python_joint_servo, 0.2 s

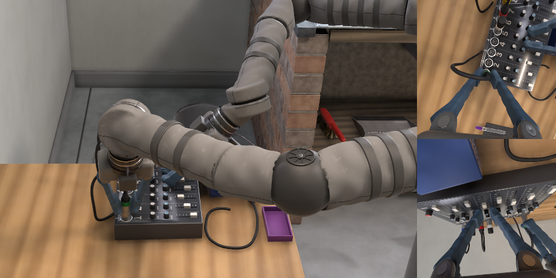R joints 84 22 -106 100 -162 76 -116, 630 -11 883, 64 12 -76, -19 98 0, 17. L joints 82 25 -87 59 -107 84 -66, 697 131 904, 10 -33 -94, -96 -29 0, 17. Camera 457 1151 1727, 7 -84 -54, -99 -10 4
right.servo_j([1.475, 0.378, -1.851, 1.747, -2.830, 1.322, -2.019])
right.gripper.move(0.017)
left.servo_j([1.427, 0.441, -1.525, 1.026, -1.860, 1.458, -1.157])
left.gripper.move(0.017)

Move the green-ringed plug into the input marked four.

right.servo_j([1.461, 0.373, -1.855, 1.733, -2.832, 1.313, -2.016])
left.servo_j([1.443, 0.442, -1.527, 1.031, -1.860, 1.473, -1.154])
left.gripper.move(0.000)
